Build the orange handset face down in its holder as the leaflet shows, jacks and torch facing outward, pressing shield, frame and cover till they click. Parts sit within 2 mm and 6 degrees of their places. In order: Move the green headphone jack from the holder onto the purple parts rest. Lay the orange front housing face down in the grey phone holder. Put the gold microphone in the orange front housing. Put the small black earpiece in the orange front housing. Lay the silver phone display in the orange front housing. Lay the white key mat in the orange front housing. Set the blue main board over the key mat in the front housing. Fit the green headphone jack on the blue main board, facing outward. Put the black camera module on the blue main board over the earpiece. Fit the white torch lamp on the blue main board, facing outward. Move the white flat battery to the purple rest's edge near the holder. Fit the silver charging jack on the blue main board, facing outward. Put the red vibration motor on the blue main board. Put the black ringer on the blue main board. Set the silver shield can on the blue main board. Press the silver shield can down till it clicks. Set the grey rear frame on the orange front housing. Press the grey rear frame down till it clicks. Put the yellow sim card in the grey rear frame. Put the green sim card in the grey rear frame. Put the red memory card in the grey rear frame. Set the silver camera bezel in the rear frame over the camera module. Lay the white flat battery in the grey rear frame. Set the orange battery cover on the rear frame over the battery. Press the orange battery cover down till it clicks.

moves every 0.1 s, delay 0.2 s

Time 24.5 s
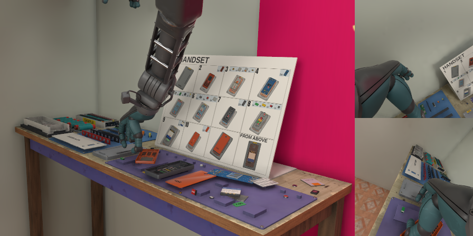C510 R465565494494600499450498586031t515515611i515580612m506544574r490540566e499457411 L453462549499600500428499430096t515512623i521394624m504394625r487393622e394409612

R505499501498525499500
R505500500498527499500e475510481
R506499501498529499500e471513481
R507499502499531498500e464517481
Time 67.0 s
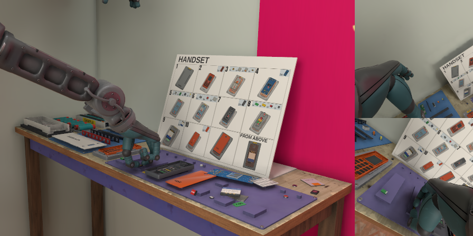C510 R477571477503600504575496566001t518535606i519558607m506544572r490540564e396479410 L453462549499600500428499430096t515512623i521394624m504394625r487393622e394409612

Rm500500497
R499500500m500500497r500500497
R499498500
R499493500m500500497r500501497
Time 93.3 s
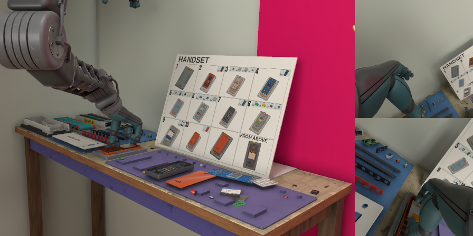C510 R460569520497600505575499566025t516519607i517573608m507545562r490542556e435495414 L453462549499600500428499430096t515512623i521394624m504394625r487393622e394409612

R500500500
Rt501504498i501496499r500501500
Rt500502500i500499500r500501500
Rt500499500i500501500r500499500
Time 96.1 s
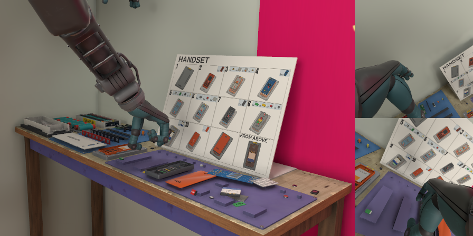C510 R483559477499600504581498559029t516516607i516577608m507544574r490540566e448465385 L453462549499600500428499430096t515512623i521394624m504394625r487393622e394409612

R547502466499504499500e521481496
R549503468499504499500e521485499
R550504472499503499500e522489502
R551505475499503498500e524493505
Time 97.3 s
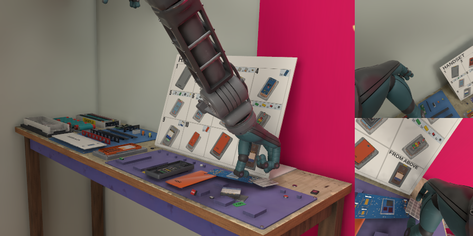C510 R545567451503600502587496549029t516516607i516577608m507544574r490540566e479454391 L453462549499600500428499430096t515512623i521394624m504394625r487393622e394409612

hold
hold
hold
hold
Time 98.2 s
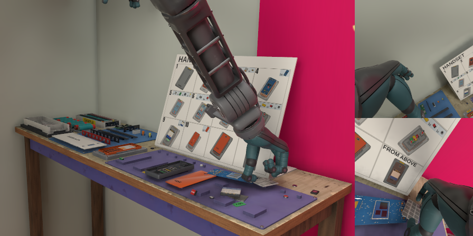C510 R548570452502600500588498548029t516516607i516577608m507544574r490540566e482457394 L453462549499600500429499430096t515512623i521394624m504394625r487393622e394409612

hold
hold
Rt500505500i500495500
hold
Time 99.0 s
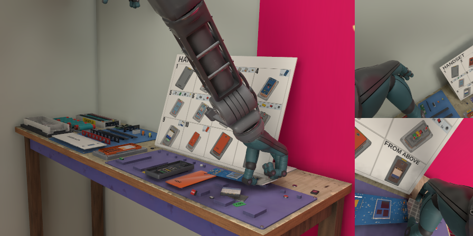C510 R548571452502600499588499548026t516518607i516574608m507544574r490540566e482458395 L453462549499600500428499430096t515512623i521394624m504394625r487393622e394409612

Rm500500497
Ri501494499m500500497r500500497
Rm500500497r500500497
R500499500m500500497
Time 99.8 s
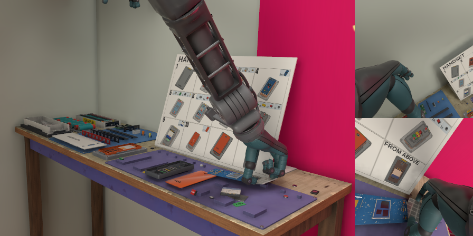C510 R548571452502600499588499548025t517519607i517574607m507544568r490540560e483457395 L453462549499600500428499430096t515512623i521394624m504394625r487393622e394409612

Rm500500497
Rm500501498r500501499
hold
hold
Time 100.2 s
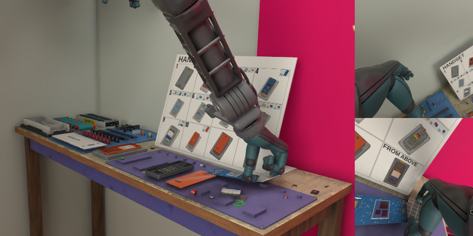C510 R548570452502600499588499548025t517519607i517574607m507544564r490541557e483456394 L453462549499600500428499430096t515512623i521394624m504394625r487393622e394409612

R502501498r499501499
R504501497
R506501495
R506501494
R506500494
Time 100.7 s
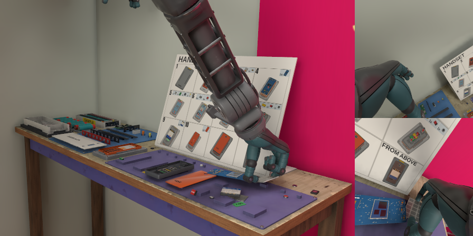C510 R549570451502600500588499548026t517519607i517574607m507545563r489543556e483456395 L453462549499600500428499430096t515512623i521394624m504394625r487393622e394409612

R505498496
R505493497
R503489497
R502490499
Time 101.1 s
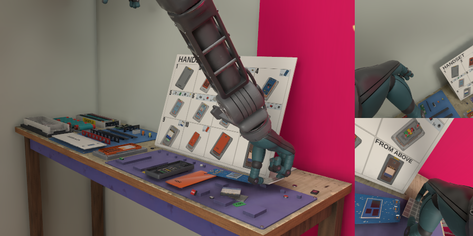C510 R551570449502600500588499548026t517519607i517574607m507545563r489543555e484456395 L453462549499600500428499430096t515512623i521394624m504394625r487393622e394409612

hold
hold
hold
R497500490
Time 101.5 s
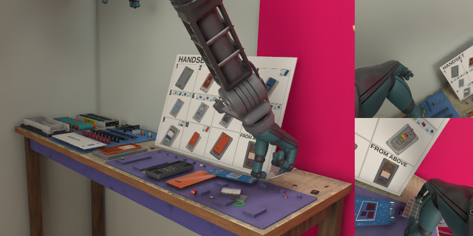C510 R552566448502600499588499548026t517519607i517574607m507545563r489543555e485452394 L453462549499600500428499430096t515512623i521394624m504394625r487393622e394409612

R494500482
R490503475501500501500
R490504474
R490505472
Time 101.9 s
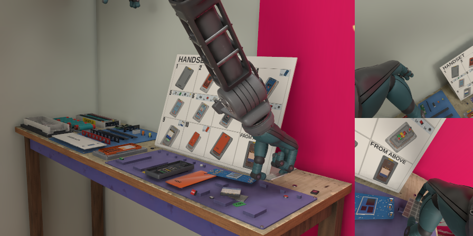C510 R551567445502600499588499548026t517519607i517574607m507545563r489543555e484451393 L453462549499600500428499430096t515512623i521394624m504394625r487393622e394409612

R490506473501500500500
R491507478
R494507484
R497507492
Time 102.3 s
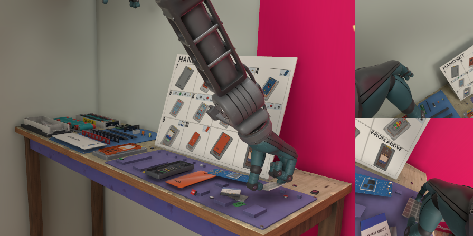C510 R547569434501600501588499548026t517519607i517574607m507545563r489543555e478451389 L453462549499600500428499430096t515512623i521394624m504394625r487393622e394409612

R499508497
R499507500
R500506500
hold
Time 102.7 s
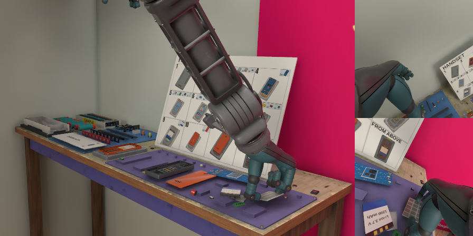C510 R545572430501600501588499548026t517519607i517574607m507545563r489543555e475454388 L453462549499600500428499430096t515512623i521394624m504394625r487393622e394409612

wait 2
Rt499503499i500497499
Rt499500500i500499500
Rt499498500i500502500
Rt499498501i500502500
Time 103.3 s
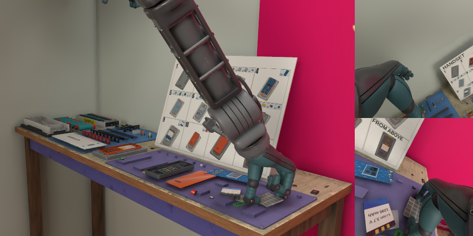C510 R545573430501600501588499548026t517519607i516575607m507545563r489543555e475455389 L453462549499600500428499430096t515512623i521394624m504394625r487393622e394409612

hold
Rt500499500i500501500m500500501r500500501
Ri500501500
hold
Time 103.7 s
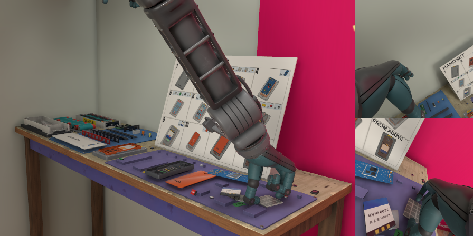C510 R545573430501600501588499548029t516517607i516577608m507545563r489543556e475455389 L453462549499600500428499430096t515512623i521394624m504394625r487393622e394409612

Rt501500500
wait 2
R499501500501497501500
R498501500501496501500
R498501500500497500500t500499500
R498502500
hold
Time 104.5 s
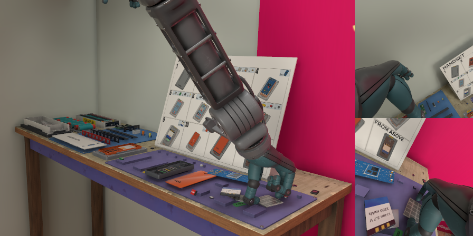C510 R545573430500600502586499551029t517517607i516577608m507545564r489543556e476454389 L453462549499600500428499430096t515512623i521394624m504394625r487393622e394409612

hold
Rt500504500i500495500m500499510r501497510
hold
Rt500505500i500495500
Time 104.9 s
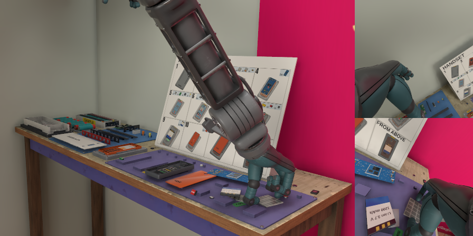C510 R545573430500600502586499551028t516518607i516577607m507544566r490542558e476455389 L453462549499600500428499430096t515512623i521394624m504394625r487393622e394409612

Rt500500499i500499500
Rt500503499i500497499r500501499
Rt500504499i500496499m500500497r500500497
hold
Ri501495499m500500497r500500497
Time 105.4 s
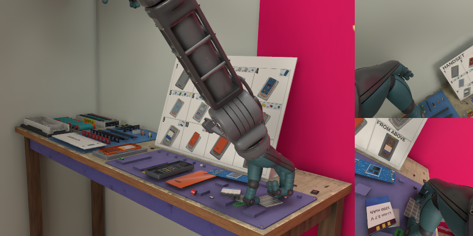C510 R545573430501600502586499551026t516519606i516574607m507544574r490540565e476455389 L453462549499600500428499430096t515512623i521394624m504394625r487393622e394409612

R500500500t500505499i501494499m500500497r500500497
R500498500m500500497r500500497
R500493500
R500486500m500500497r500501497
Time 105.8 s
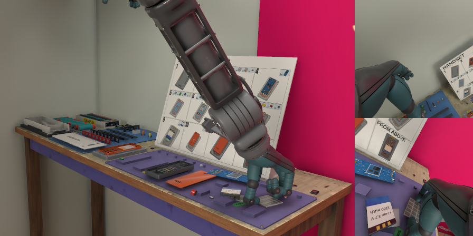C510 R544573430500600502586499551025t516519607i517574608m507544569r490540561e476455389 L453462549499600500428499430096t515512623i521394624m504394625r487393622e394409612

R500486500
R500493500
Rm500500497r500501498
hold
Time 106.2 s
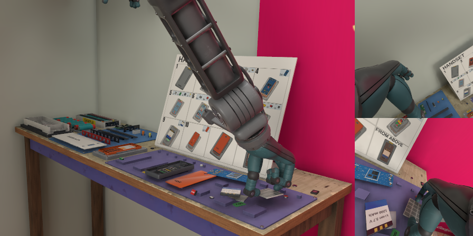C510 R544569429501600502586499551025t516519607i517574608m507544566r490541558e476451387 L453462549499600500428499430096t515512623i521394624m504394625r487393622e394409612

hold
R488494511500499500500m500501499r500501499
R475489523501498500500
R464488532501497501500
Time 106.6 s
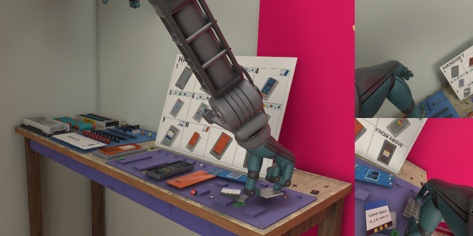C510 R544569430501600502586499551025t516519607i517574608m507544563r490542557e476450387 L453462549499600500428499430096t515512623i521394624m504394625r487393622e394409612

R460490535501497501500e486496492
R458492538501497501500e486500494
R457495539501498501500e485506496
R457497539501497501500
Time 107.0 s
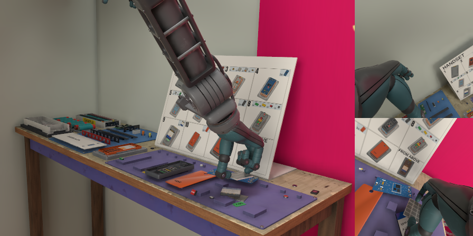C510 R529564443500600503584499555026t516519607i517574608m507545563r490543556e470448384 L453462549499600500428499430096t515512623i521394624m504394625r487393622e394409612

R457498539501497501500
R457498539501497501500
R457498539501497501500e486518503
R457499539501497501500e486520505
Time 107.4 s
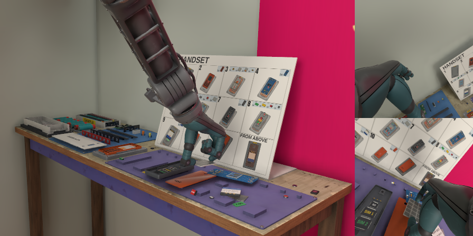C510 R511562459499600504582499558026t516519607i517574608m507545563r490543556e464452382 L453462549499600500428499430096t515512623i521394624m504394625r487393622e394409612

R457500539501497501500e484523506
R457500539502497501500e482526509
R457501539502497501500e480527511
R457501539501497501500e479529513
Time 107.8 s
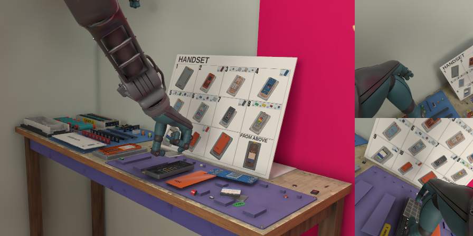C510 R493562475497600505579499561026t516519607i517574608m507545563r490543556e457460384 L453462549499600500428499430096t515512623i521394624m504394625r487393622e394409612

R456502539501497501500e477530516
R456503539501497501500e475530518
R457504539501497500500e474528521
R457506539501497500500
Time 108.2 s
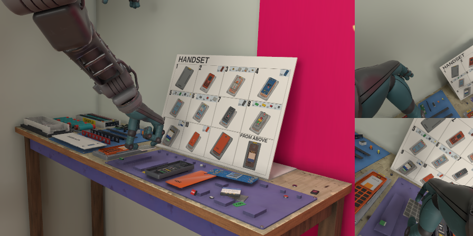C510 R475562491496600507577499564026t516519607i517574608m507545563r490543556e448472389 L453462549499600500428499430096t515512623i521394624m504394625r487393622e394409612

R458508537501497501500
R465510530501497501500
R475509523
R487506512
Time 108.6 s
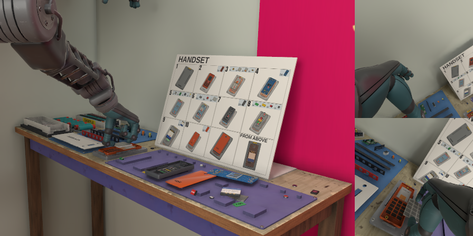C510 R457565507496600508574498567026t516519607i517574608m507545563r490543556e436484399 L453462549499600500429499430096t515512623i521394624m504394625r487393622e394409612

hold
hold
hold
R500503499501499501500
